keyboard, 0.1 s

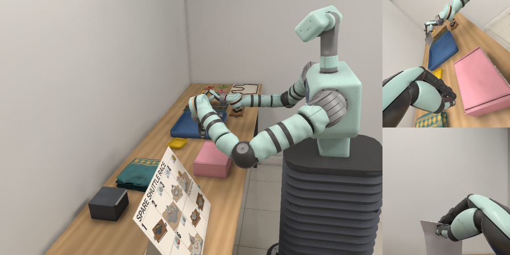R 21 621 1811, -89 46 8, -32 -73 60, 0, tips 12 32 105, 17 41 105, 3 42 106. L 11 605 1285, 0 100 0, 7 0 -100, 0, tips 12 -36 104, 19 -42 105, 3 -41 105. Base. Camera 821, -3 40 92, 100 6 0

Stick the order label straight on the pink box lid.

R> d4 s22 q3 L> a1 f16
